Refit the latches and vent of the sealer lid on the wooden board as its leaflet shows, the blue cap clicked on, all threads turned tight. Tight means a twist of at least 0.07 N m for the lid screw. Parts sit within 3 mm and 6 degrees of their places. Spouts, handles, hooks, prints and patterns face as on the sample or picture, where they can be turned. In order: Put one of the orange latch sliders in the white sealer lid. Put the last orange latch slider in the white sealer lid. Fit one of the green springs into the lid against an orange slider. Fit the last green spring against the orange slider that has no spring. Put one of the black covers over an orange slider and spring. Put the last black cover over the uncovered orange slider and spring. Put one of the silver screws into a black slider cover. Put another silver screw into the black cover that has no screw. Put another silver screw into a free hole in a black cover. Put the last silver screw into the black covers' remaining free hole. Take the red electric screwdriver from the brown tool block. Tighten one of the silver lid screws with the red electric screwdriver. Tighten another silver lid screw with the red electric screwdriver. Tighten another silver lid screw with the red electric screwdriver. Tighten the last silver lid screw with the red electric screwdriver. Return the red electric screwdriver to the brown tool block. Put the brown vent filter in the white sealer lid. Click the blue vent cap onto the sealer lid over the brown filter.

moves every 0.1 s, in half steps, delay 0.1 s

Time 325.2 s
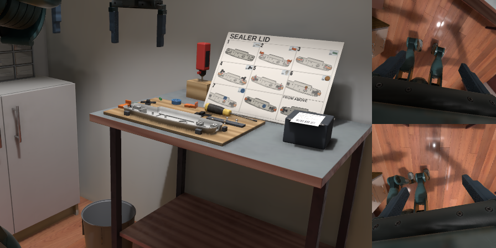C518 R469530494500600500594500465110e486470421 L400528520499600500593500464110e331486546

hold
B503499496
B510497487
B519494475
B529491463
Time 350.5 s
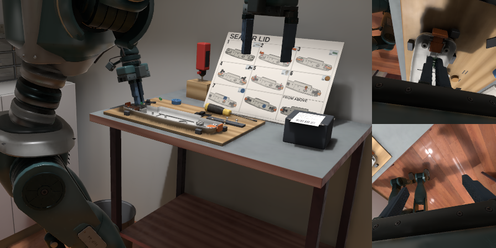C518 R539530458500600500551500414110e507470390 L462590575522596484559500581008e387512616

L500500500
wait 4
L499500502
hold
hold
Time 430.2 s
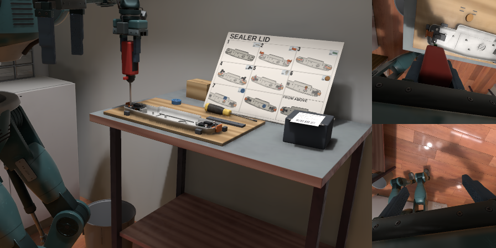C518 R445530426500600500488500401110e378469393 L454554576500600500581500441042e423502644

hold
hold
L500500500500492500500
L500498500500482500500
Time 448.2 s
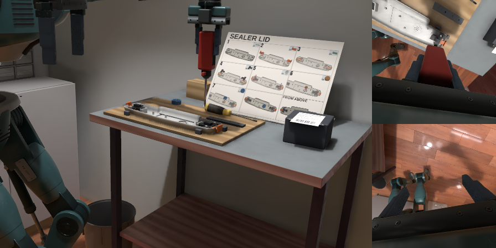C518 R445530426500600500488500401110e378469393 L513539542501600500591499459042e462494597

L479482600500506500500
L478488601500506500500
L479494603
L479498603
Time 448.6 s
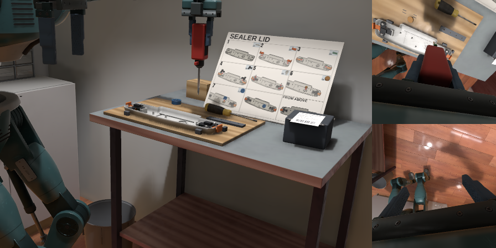C518 R445530426500600500488500401110e378469393 L509537565501600499589499455042e454494615

L479498603
L479498603
L479498603
L479498603e450502550
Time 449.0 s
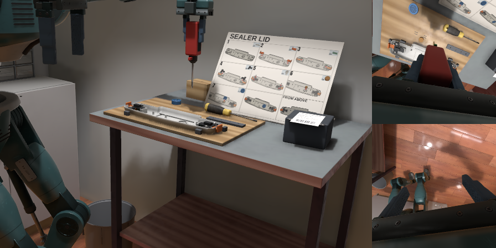C518 R445530426500600500488500401110e378469393 L504537587501600499589499455042e443497629

L479498603e449502546
L479498603e450506541
L482498602
L489498603502502501500
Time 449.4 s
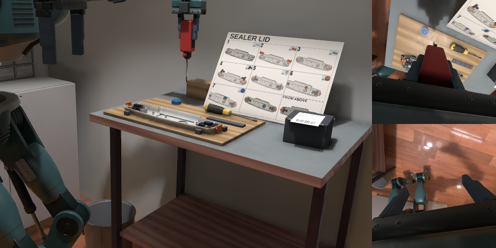C518 R445530426500600500488500401110e378469393 L500537610501600499589499455042e432498639

L503498602502510501500
L520498600500516500500
L538498595501522498500
L551500585501526498500
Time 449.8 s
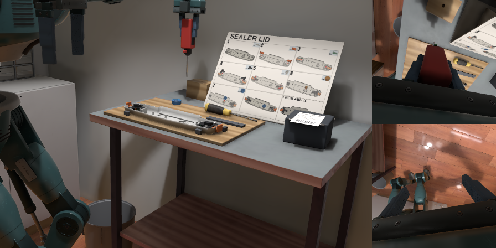C518 R445530426500600500488500401110e378469393 L504537632500600499584499445042e431499640

L555502575503524500500
L553506568503520500500
L546510560501514498500
L537514547
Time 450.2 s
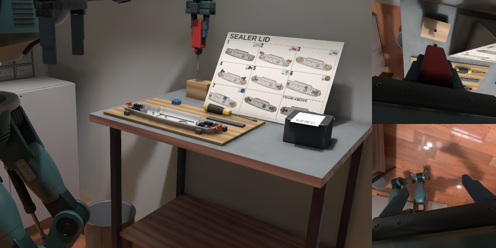C518 R445530426500600500488500401110e378469393 L515538648500600499575499434042e443497629

L524512528
L512506510
hold
hold
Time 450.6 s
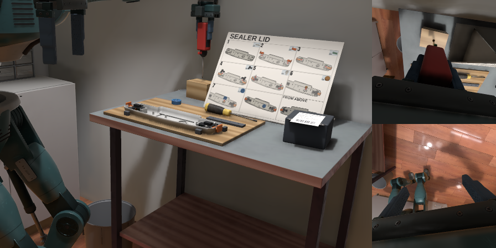C518 R445530426500600500488500401110e378469393 L518540652501600500574499433042e449496623

hold
hold
hold
L500496497
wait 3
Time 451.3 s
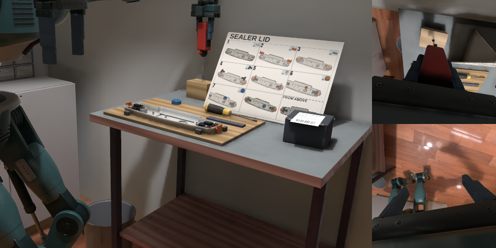C518 R445530426500600500488500401110e378469393 L518540651501600500574499433042e449496623

L497510500
L497522500502500501500
L499530502
L499532502
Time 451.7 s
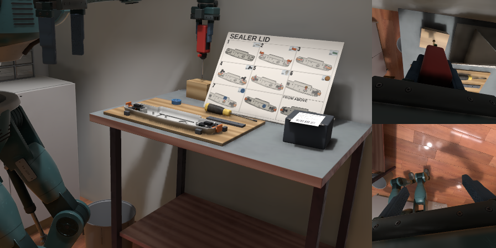C518 R445530426500600500488500401110e378469393 L518546651500600500574500433042e448499624

L500538500
L500546500
L500546500
L499540502
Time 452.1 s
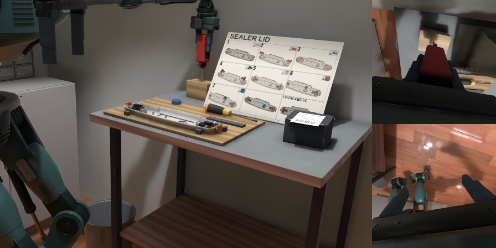C518 R445530426500600500488500401110e378469393 L518554651500600500574500433042e447503626

L498532499
L498522499
L500510500
hold
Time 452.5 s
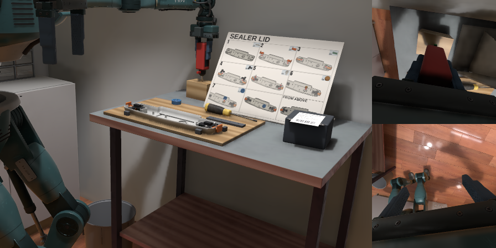C518 R445530426500600500488500401110e378469393 L518560651500600500574500433042e446506627

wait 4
L499500502
hold
hold
L499500502500500500516
hold
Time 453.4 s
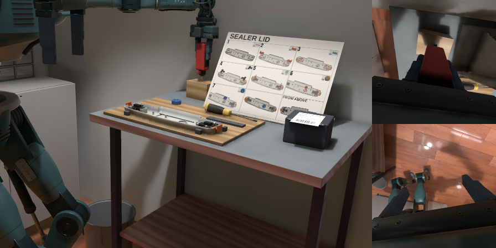C518 R445530426500600500488500401110e378469393 L518560651500600500574500433042e446506627

hold
hold
hold
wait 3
L500478500
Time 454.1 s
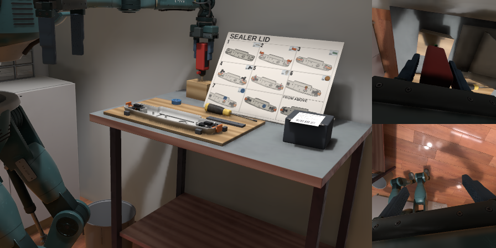C518 R445530426500600500488500401110e378469393 L517560652500600500574500433058e446506627

L500452500
L498422499
L498406493
L491422474
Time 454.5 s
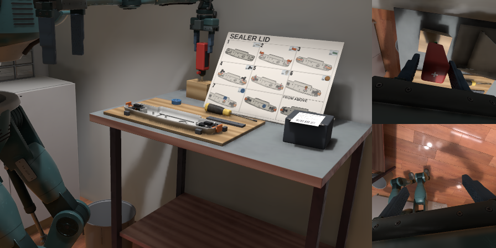C518 R445530426500600500488500401110e378469393 L517547651501600500574500433058e447499625

L482446453499502502500
L473470433e454490542
L467488412500502500500
L460508401500504500500
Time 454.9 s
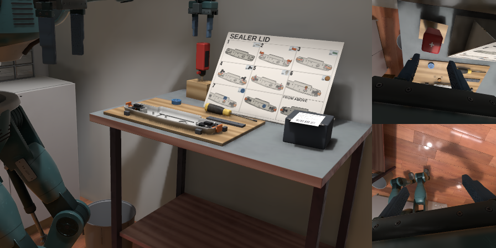C518 R445530426500600500488500401110e378469393 L513537640500600500574500432058e438497634

L460522401499504502478
L467542409
L470564420499502502500
L473580430499504502500
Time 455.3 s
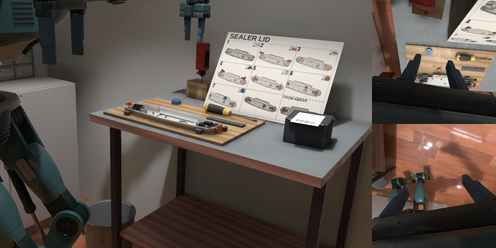C518 R445530426500600500488500401110e378469393 L505543619500600501572500431043e433501638

L474586434
L476586435498504499500
L476586435
L478584437500504500500
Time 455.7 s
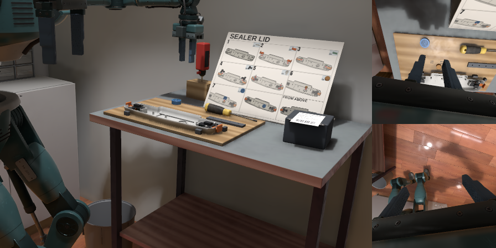C518 R445530426500600500488500401110e378469393 L499562605500600500570500429036e432506639

L478584437e517516489
L476580438497502500500
L475574437498502499500
L477562444500502500500
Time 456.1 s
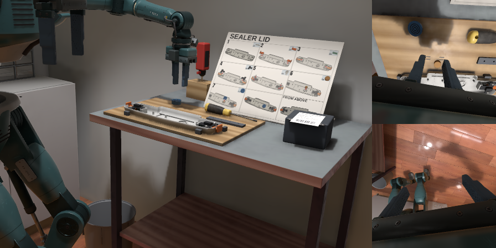C518 R445530426500600500488500401110e378469393 L494580591500600500569500427036e436510636

L482546453
L490526471
L495510488
hold
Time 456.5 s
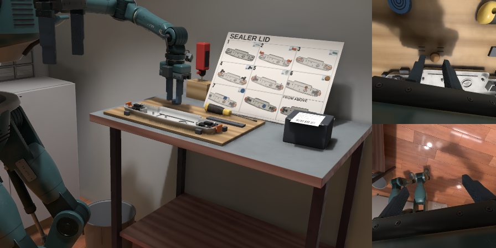C518 R445530426500600500488500401110e378469393 L490588583500600500568500427036e439513633

hold
hold
hold
L501516498
L501530496
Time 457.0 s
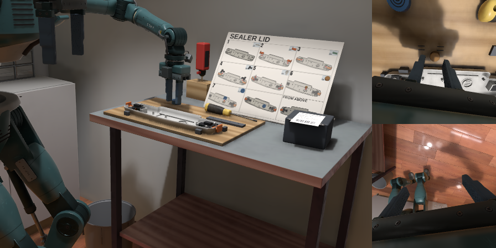C518 R445530426500600500488500401110e378469393 L490589583500600500568500427036e439514633

L500536494
L500532497
L500518500
hold
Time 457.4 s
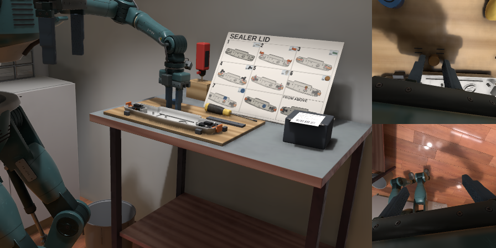C518 R445530426500600500488500401110e378469393 L490596582500600500568500427036e440516632

L500500500
L500500500500500500497
hold
L500500500500500500497
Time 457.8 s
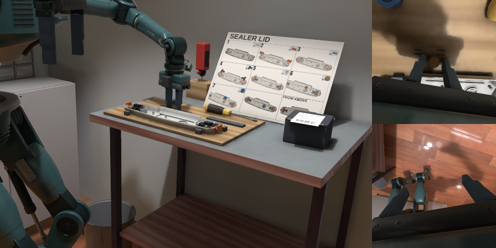C518 R445530426500600500488500401110e378469393 L490596582500600500568500427033e440516632

hold
L500500500500500500497
hold
L500500500500500500497
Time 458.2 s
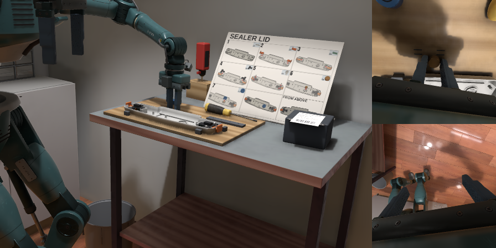C518 R445530426500600500488500401110e378469393 L490596582500600500568500427027e440516632

hold
L500500500500500500497
hold
hold
